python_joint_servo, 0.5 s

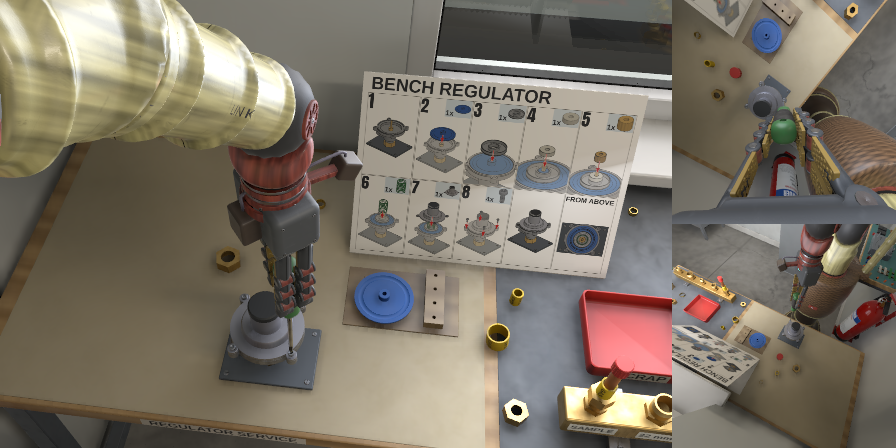R joints 14 -12 32 118 0 42 -140, 401 -93 266, 1 0 -100, -81 -58 -1, 30. Torso joints 253. Camera -37 -179 950, 61 4 -79, 7 -100 1
arm.servo_j([0.251, -0.217, 0.550, 2.058, 0.005, 0.740, -2.446])
arm.gripper.move(0.030)
torso.move(0.253)

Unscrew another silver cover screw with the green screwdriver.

arm.servo_j([0.246, -0.233, 0.544, 2.068, 0.008, 0.750, -1.819])
arm.gripper.move(0.021)
